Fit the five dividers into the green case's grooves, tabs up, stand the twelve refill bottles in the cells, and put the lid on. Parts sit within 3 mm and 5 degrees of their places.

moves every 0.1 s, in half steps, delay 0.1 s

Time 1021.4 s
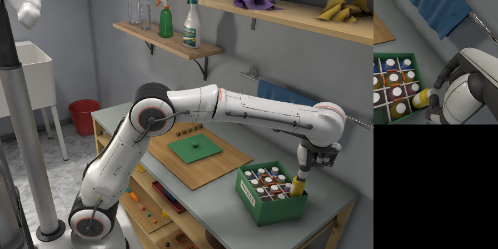C530 R597659442500600499550501586006t524547655i525584657m509564590r486560580l469560572e482585409

R496576497
R496560499
R498540500500500498500
R498518500
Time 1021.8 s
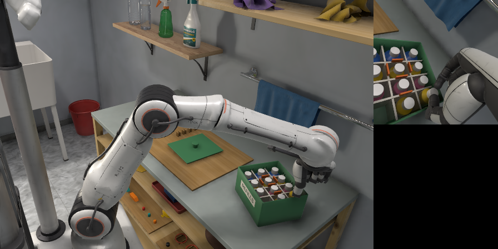C530 R597674442500600501550499586006t524547655i525584657m509564590r486560580l469560572e484586409

hold
hold
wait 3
R496498501
hold
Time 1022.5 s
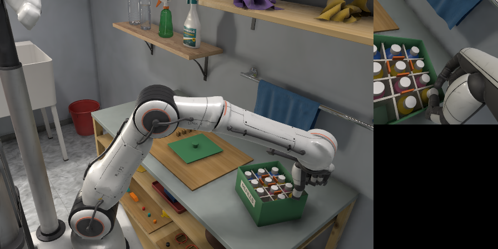C530 R597675442501600501550499586006t524547655i525584657m509564590r486560580l469560572e484586409

hold
hold
Rt501509496i502492496
Rt500500499i500499500
R500496498t500499500i500501500
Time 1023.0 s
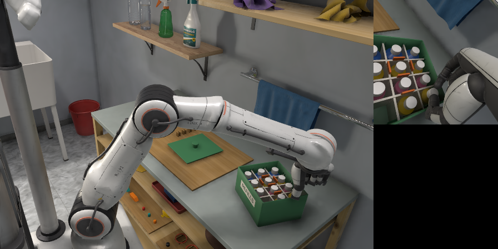C530 R597675443501600501550499586006t524546655i525584657m509564590r486560580l469560572e484586409

R500494498t500498500i500502500
R498488500500502500500t500497501i499505500m500500502r500499501l500499501
R496478499t500492500i499510500m500499507r500500505l501498505
R498460500t500492500i499510500m500497510r500499505l500498504
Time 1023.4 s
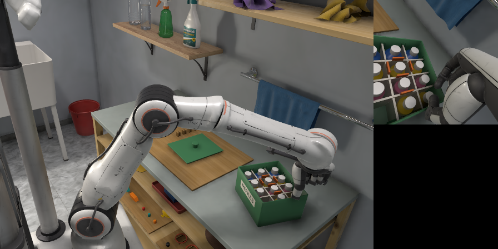C530 R597674443501600501551499586009t524545655i525586657m509564590r486560580l469559572e484586409

R493446505t499495500m500498511r500498510l501498508
R468456532500502500500m499500508l500499505
R442478561500508500500r500499507l500500504
R428496575500510500500m500500503l501500502
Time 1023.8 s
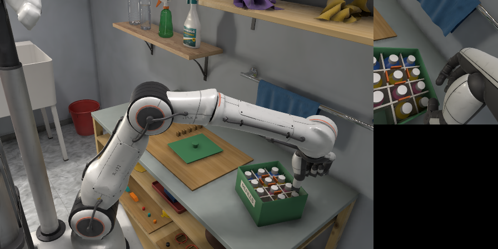C530 R592665447501600501553499585020t524538655i524596657m509562603r486557591l469557581e475582410

R425498577500510500500r500500502l501500502
R425498577500510500500m500500501l501500502
R425498579500512500500l500499502
R425500577500512500500
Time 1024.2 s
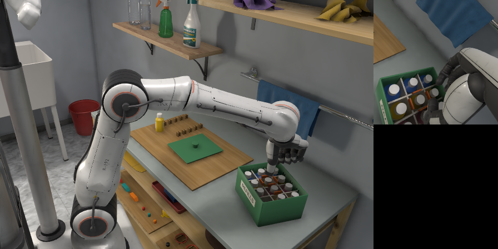C530 R579665462501600500559499581019t524538655i524596657m509561605r486557593l469557583e464578412

R426498575500510500500l501499501
R426498575502510500500
R425498577502512500500
R425498577502512500500
